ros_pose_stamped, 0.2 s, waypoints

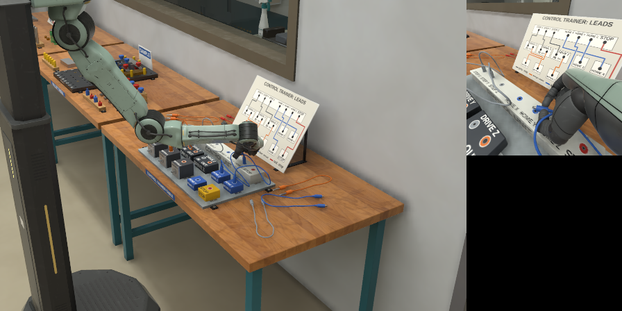R 648 -121 76, -12 50 -86, 93 36 8, 0, tips 22 41 129, 25 66 131, 8 54 76, -14 52 67. Base. Camera -467 -1843 1078, 48 76 -44, 85 -53 1
pose: {position: {x: 0.6476, y: -0.1211, z: 0.0756}, orientation: {x: -0.535, y: -0.802, z: -0.181, w: 0.194}}
gripper: {position: 0.0002}
thumb: {thumb_x: 0.0221, thumb_y: 0.0410, thumb_z: 0.1289}
index: {index_x: 0.0246, index_y: 0.0662, index_z: 0.1311}
middle: {middle_x: 0.0083, middle_y: 0.0543, middle_z: 0.0756}
ring: {ring_x: -0.0135, ring_y: 0.0519, ring_z: 0.0672}
base: {forward: 0.0000, left: 0.0000, turn_left: 0.000}

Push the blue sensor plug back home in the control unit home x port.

pose: {position: {x: 0.6436, y: -0.0785, z: 0.0616}, orientation: {x: -0.590, y: -0.762, z: -0.193, w: 0.182}}
gripper: {position: 0.0000}
thumb: {thumb_x: 0.0229, thumb_y: 0.0515, thumb_z: 0.1244}
index: {index_x: 0.0266, index_y: 0.0567, index_z: 0.1256}
middle: {middle_x: 0.0083, middle_y: 0.0541, middle_z: 0.0759}
ring: {ring_x: -0.0135, ring_y: 0.0519, ring_z: 0.0671}
base: {forward: -0.0003, left: 0.0000, turn_left: 0.000}
